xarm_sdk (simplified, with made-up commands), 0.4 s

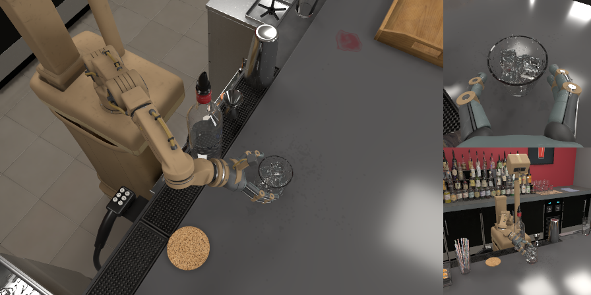R 575 -49 81, 63 56 -53, 67 -74 0, 96, tips 0 -55 123, 10 54 123, -10 55 124. Camera 616 -349 797, -21 39 -90, 86 51 2
arm.set_servo_cartesian([574.8, -49.3, 81.0, 179.7, -57.7, 42.1])
arm.set_gripper_position(767)
arm.move_thumb(0.0, -55.3, 122.6)
arm.move_index(9.7, 54.4, 123.5)
arm.move_middle(-9.7, 54.9, 123.6)

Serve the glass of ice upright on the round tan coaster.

arm.set_servo_cartesian([589.4, -37.1, 66.8, 179.6, -57.8, 42.2])
arm.set_gripper_position(773)
arm.move_thumb(0.0, -55.5, 122.5)
arm.move_index(9.7, 54.7, 123.4)
arm.move_middle(-9.7, 55.2, 123.5)
